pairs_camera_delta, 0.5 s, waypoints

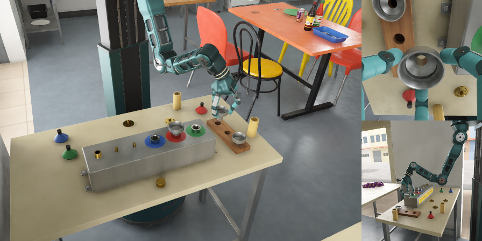R 161 -41 1207, -3 81 59, -100 -7 6, 53, tips 0 -35 152, 30 17 152, -30 17 152. Base. Camera 831, 3 -81 -59

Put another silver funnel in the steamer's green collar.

position x=-79 y=+7 z=-59 rotation rx=+0.6 ry=-7.7 rz=-5.0 grip=-15 thumb thumb_x=+0 thumb_y=+12 thumb_z=-3 index index_x=-16 index_y=-9 index_z=-5 middle middle_x=+16 middle_y=-9 middle_z=-5 | base forward=+0 left=+0 turn_left=+0.0
